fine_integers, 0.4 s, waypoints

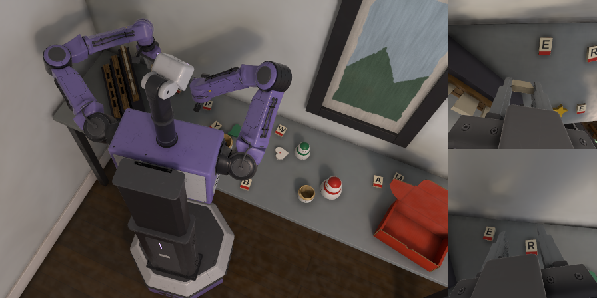R 475 -5 175, 70 12 -70, 13 -99 -4, 50. L 502 234 161, -2 -9 -100, -36 -93 9, 35. Base. Camera -560 -323 1595, 47 11 -88, 25 -97 2
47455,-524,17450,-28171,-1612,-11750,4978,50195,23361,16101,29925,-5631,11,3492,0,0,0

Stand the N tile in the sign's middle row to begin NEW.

47369,-528,17507,-28161,-1609,-11769,4978,49773,35336,23224,28072,-10609,2417,2513,-7,0,0
